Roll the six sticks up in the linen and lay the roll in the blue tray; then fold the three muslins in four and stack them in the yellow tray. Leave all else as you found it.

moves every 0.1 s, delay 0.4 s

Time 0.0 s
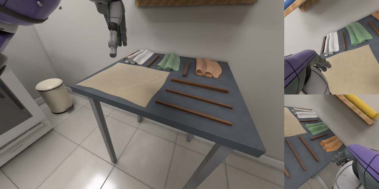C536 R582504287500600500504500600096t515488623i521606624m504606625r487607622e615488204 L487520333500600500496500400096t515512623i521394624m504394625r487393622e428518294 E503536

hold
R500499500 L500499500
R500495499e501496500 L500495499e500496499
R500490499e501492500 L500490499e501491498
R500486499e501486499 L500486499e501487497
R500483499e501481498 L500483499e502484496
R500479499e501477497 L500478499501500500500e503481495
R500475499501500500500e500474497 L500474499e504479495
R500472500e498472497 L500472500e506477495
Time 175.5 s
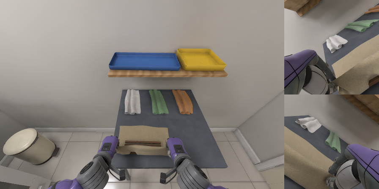C545 R532642300500598521500479598000t516545622i521556625m504555624r488552622e583597210 L467642302500598521500521402000t516456622i521443625m504445624r487448622e411597217 E500545

R500502486 L500502487
R500503487501500500500e502494489 L500503488501500500500
R500504488501500500500e502494490 L500504488501500500500
R500507489e500495490 L500506489501500500500
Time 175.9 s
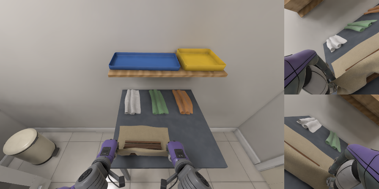C545 R532643296500597522500478597000t516545622i521556625m504555624r488552622e583596206 L467643298500597522500522403000t516456622i521443625m504445624r487448622e410596213 E500545

R500508489501500500500e498496490 L501508490
R500509489 L501510490501500500500
R500510490 L500510491
R500510491501500500500 L500509491
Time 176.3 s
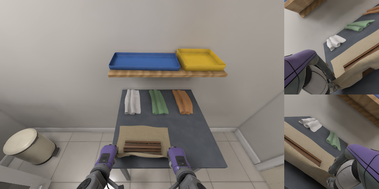C545 R532644291500597524500476597000t516545622i521556625m504555624r488552622e584594200 L467644293500597524500524403000t516456622i521443625m504445624r487448622e410594208 E500545

R500509491 L500509491
R500507492 L500508492
R500505494 L499506494501500500500
R500503496
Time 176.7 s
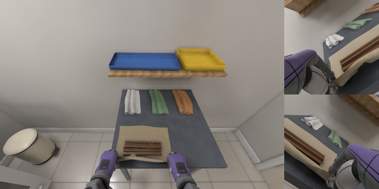C545 R532648286500597525500475597000t516545622i521556625m504555624r488552622e583592196 L467648289500597525500525403000t516456622i521443625m504445624r487448622e411593204 E500545

hold
L500500500
hold
hold
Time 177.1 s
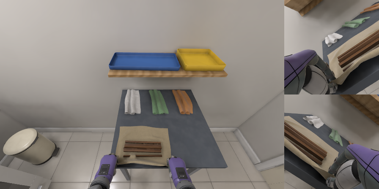C545 R532651283500597526500474597000t516545622i521556625m504555624r488552622e582591193 L467651286500597526500526403000t516456622i521443625m504445624r487448622e411592201 E500545

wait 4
Rt501507498
Rt501505498i499494498m500499500
Rt501504499i499495498
R500501500t500502499i500496498m501500500r500501500
Rt500496501i500499500m500502501r500504500
Rt500491502i500501500m500503501r500506500
Rt500491502i500502500m500503501r500506500
Rt500491501i500505500m500505500r500506500
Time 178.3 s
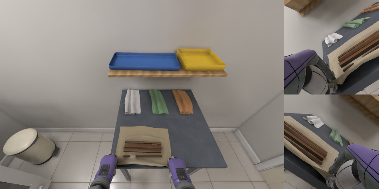C545 R532651283500597526500474597000t515544622i521557625m504555624r488552622e582591193 L467651286500597526500526403000t516456622i521443625m504445624r487448622e411592201 E500545

Rt500495500
Ri500502500
Rt500498500i500502500m500502500r500502500
Rt500497500i500503500m500503500r500503500
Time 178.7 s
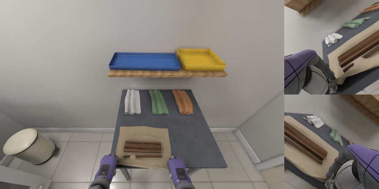C545 R532651283500597526500474597005t515537624i521557625m504558625r488558622e582591193 L467651286500597526500526403000t516456622i521443625m504445624r487448622e411592201 E500545

R500501500
hold
Rt500498500i500502500m500502500r500503500
R500498501t500497500i500503500m500503500r500503500
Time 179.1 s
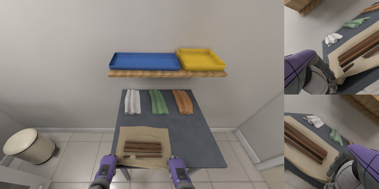C545 R532651283500597526500474597015t515532624i521562625m504562625r488562622e582591193 L467651286500597526500526403000t516456622i521443625m504445624r487448622e411592201 E500545

R499495502499500500500
R498490504496500500500t500495500i500505500m500505500r500505500
R497485505494500500500t500498500i500502500m500502500r500502500
R496481506493500500500t500493500i500506500m500506500r500506500
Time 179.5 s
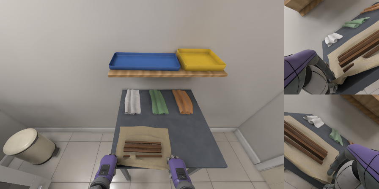C545 R532651283500597526500474597020t515529624i521564625m504565625r488565622e581591193 L467651286500597526500526403000t516456622i521443625m504445624r487448622e411592201 E500545

R494481507493500500500t500497500i500502500m500502500r500502500
R489486509492500500500t500493500i500507500m500507500r500507500
R484491511492500500500t500498500i500502500m500502500r500502500
R481496513492500500500t500493500i500506500m500507500r500507500e482519527
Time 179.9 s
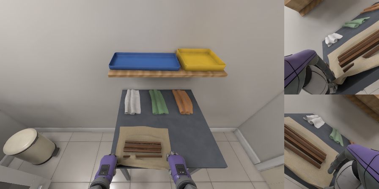C545 R531647285500598520500480598029t515525624i521569625m504569625r488570622e583592196 L467651286500597526500526403000t516456622i521443625m504445624r487448622e411592201 E500545

R479498514492500500500t500498500i500502500m500502500r500502500
R482499512493500500500t500493500i500507500m500506500r500506500
R485498510495500500500t500493500i500507500m500507500r500507500
R492499505m500506500
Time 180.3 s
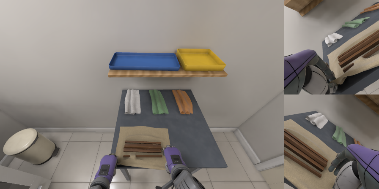C545 R526641288500600509500491600041t515519624i521575625m504575625r488575622e580597203 L467651286500597526500526403000t516456622i521443625m504445624r487448622e411592201 E500545

hold
hold
hold
hold
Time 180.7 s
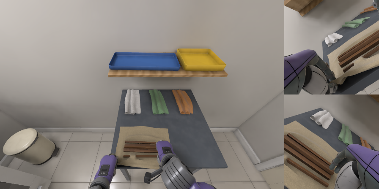C545 R519641292500600500500500600057t514511624i521583625m504583625r487583622e572603213 L467651286500597526500526403000t516456622i521443625m504445624r487448622e411592201 E500545

Ri500501500
Rt501495501i499506501m500489496r500495499
Rt501488501i497513501m501471482r500476490
Rt500483499i495515499m502464465r502458468
Rt500484498i495514497m502475460r503464452
Rm501489473r502482461
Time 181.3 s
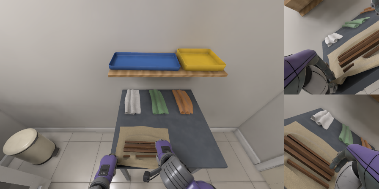C545 R519641292500600500500500600060t514509624i521584625m504584625r487585622e571604213 L467651286500597526500526403000t516456622i521443625m504445624r487448622e411592201 E500545

hold
Ri500501500m500499494r500499493
Rm500500495r500501495
hold
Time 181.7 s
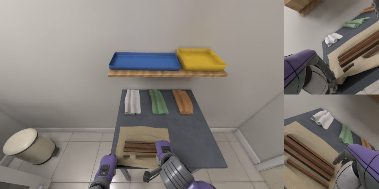C545 R519641292500600500500500600069t515490624i516603624m506545584r490540580e571604213 L467651286500597526500526403000t516456622i521443625m504445624r487448622e411592201 E500545

hold
hold
hold
hold
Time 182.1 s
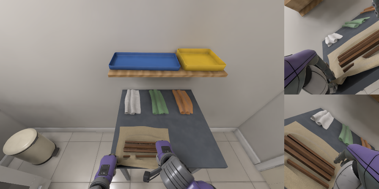C545 R519641292500600500500500600072t515488623i515606624m506544575r490540567e571604213 L467651286500597526500526403000t516456622i521443625m504445624r487448622e411592201 E500545

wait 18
R499501500t500501500i500499500
R498502500t500505502i500495502m500500499r500500499
R496503501t500502501i500499501m500499500r501500500
R495503501t500506501i500495501m500500501r500500501
R495503501t500506501i500494501m501500500r500500501
R495503501t500508502i500493502m500500497r500500497
R495504501t500503500i500501499m500500501r500500499
